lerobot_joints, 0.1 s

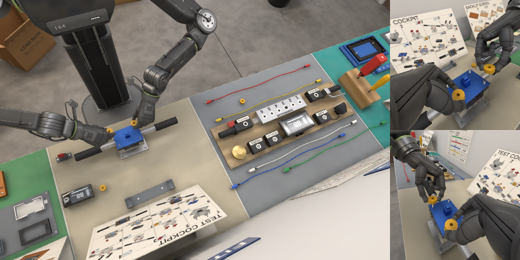R joints 49 47 -69 109 76 -45 23, 451 -51 154, -31 38 -87, 79 61 -1, 11, tips 13 23 105, 13 55 106, 6 37 56, -9 35 50, -18 34 45. L joints 41 48 -66 118 43 -46 63, 448 46 143, -15 -49 -86, -96 27 1, 11, tips 13 -23 104, 13 -56 105, 6 -37 57, -8 -35 51, -18 -34 46. Torso joints 804. Base. Camera 869 12 1015, -32 25 -92, 43 90 9
{"right_j1.pos": 49.3, "right_j2.pos": 46.9, "right_j3.pos": -68.6, "right_j4.pos": 108.7, "right_j5.pos": 75.6, "right_j6.pos": -45.4, "right_j7.pos": 23.4, "right_grip.pos": 13, "right_thumb_x.pos": 12.8, "right_thumb_y.pos": 22.7, "right_thumb_z.pos": 104.5, "right_index_x.pos": 12.7, "right_index_y.pos": 55.1, "right_index_z.pos": 105.5, "right_middle_x.pos": 5.6, "right_middle_y.pos": 36.8, "right_middle_z.pos": 55.8, "right_ring_x.pos": -8.7, "right_ring_y.pos": 35.0, "right_ring_z.pos": 49.8, "right_little_x.pos": -18.4, "right_little_y.pos": 34.4, "right_little_z.pos": 45.1, "left_j1.pos": 40.9, "left_j2.pos": 47.6, "left_j3.pos": -66.2, "left_j4.pos": 117.9, "left_j5.pos": 43.1, "left_j6.pos": -46.3, "left_j7.pos": 63.0, "left_grip.pos": 14, "left_thumb_x.pos": 12.7, "left_thumb_y.pos": -22.7, "left_thumb_z.pos": 104.5, "left_index_x.pos": 12.9, "left_index_y.pos": -55.8, "left_index_z.pos": 105.3, "left_middle_x.pos": 5.8, "left_middle_y.pos": -36.8, "left_middle_z.pos": 57.4, "left_ring_x.pos": -8.1, "left_ring_y.pos": -34.6, "left_ring_z.pos": 51.2, "left_little_x.pos": -18.0, "left_little_y.pos": -33.8, "left_little_z.pos": 46.3, "t1.pos": 803.7, "forward.pos": 0.0, "left.pos": 0.0, "turn_left.pos": 0.0}

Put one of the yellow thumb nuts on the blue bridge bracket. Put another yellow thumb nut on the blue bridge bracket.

{"right_j1.pos": 49.3, "right_j2.pos": 43.8, "right_j3.pos": -69.9, "right_j4.pos": 105.8, "right_j5.pos": 78.0, "right_j6.pos": -45.8, "right_j7.pos": 18.1, "right_grip.pos": 0, "right_thumb_x.pos": 13.1, "right_thumb_y.pos": 26.3, "right_thumb_z.pos": 103.5, "right_index_x.pos": 13.6, "right_index_y.pos": 50.9, "right_index_z.pos": 104.3, "right_middle_x.pos": 5.6, "right_middle_y.pos": 36.8, "right_middle_z.pos": 56.9, "right_ring_x.pos": -8.7, "right_ring_y.pos": 34.5, "right_ring_z.pos": 51.3, "right_little_x.pos": -17.3, "right_little_y.pos": 33.3, "right_little_z.pos": 46.6, "left_j1.pos": 41.0, "left_j2.pos": 47.6, "left_j3.pos": -66.2, "left_j4.pos": 117.9, "left_j5.pos": 43.1, "left_j6.pos": -46.3, "left_j7.pos": 63.0, "left_grip.pos": 0, "left_thumb_x.pos": 13.6, "left_thumb_y.pos": -30.7, "left_thumb_z.pos": 102.4, "left_index_x.pos": 14.0, "left_index_y.pos": -47.8, "left_index_z.pos": 103.3, "left_middle_x.pos": 5.8, "left_middle_y.pos": -36.9, "left_middle_z.pos": 56.4, "left_ring_x.pos": -8.2, "left_ring_y.pos": -34.5, "left_ring_z.pos": 50.8, "left_little_x.pos": -17.7, "left_little_y.pos": -33.8, "left_little_z.pos": 46.2, "t1.pos": 803.7, "forward.pos": 0.0, "left.pos": -0.1, "turn_left.pos": 0.0}
